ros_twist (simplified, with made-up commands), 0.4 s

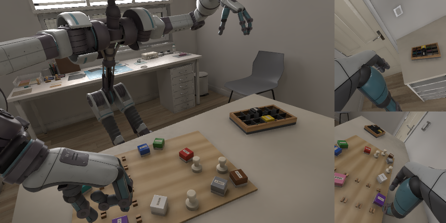R 806 -491 98, 2 2 -100, 51 86 2, 26, tips 22 26 154, 22 90 154, 9 54 92. L 564 423 323, 0 0 -100, -100 0 0, 119, tips 22 14 152, 30 -130 154, 6 -130 154. Camera 1090 -558 425, -67 59 -44, 70 71 -10

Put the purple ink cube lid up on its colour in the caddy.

right_twist: {linear: {x: -0.001, y: 0.009, z: -0.025}, angular: {x: 0.01, y: 0.00, z: 0.00}}
right_gripper: {position: 0.026}
right_thumb: {thumb_x: 0.000, thumb_y: 0.000, thumb_z: 0.000}
right_index: {index_x: 0.000, index_y: 0.000, index_z: 0.000}
right_middle: {middle_x: 0.000, middle_y: 0.000, middle_z: 0.000}
left_twist: {linear: {x: 0.000, y: 0.000, z: 0.000}, angular: {x: 0.00, y: 0.00, z: 0.00}}
left_gripper: {position: 0.119}
left_thumb: {thumb_x: 0.000, thumb_y: 0.000, thumb_z: 0.000}
left_index: {index_x: 0.000, index_y: 0.000, index_z: 0.000}
left_middle: {middle_x: 0.000, middle_y: 0.000, middle_z: 0.000}
